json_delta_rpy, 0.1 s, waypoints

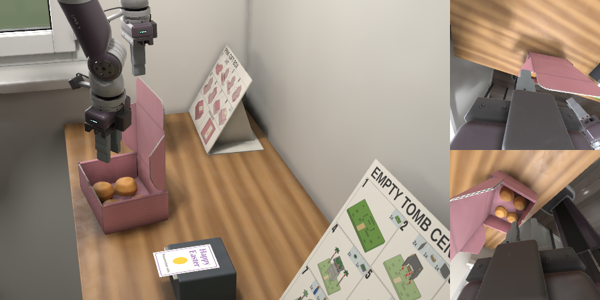R 379 -107 1052, -1 21 -98, -72 -68 -14, 27. L 507 131 1134, 0 0 -100, 8 -100 0, 0. Base. Camera 173 -1297 1673, 32 83 -46, 93 -36 1

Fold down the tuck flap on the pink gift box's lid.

{"right": {"position": {"x": -26.8, "y": 28.5, "z": -84.3}, "rotation": {"roll": 2.8, "pitch": 11.9, "yaw": -35.2}}, "left": {"position": {"x": 13.2, "y": -86.4, "z": 0.1}, "rotation": {"roll": 0.0, "pitch": -0.1, "yaw": -3.8}}}
